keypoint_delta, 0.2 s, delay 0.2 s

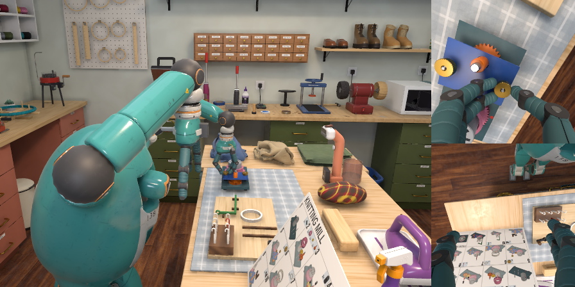R -59 322 742, 0 100 0, 9 0 100, 126, tips 0 -75 146, 12 74 147, -12 74 147. L 49 583 1431, 0 100 0, -95 0 -31, 18, tips 0 19 145, 12 -17 146, -12 -15 145. Base. Camera 1540, 0 30 95, 100 -1 0

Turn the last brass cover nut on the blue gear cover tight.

R500500500 L502492498523501471479500528t500500499i500498500m500497500 B500500500
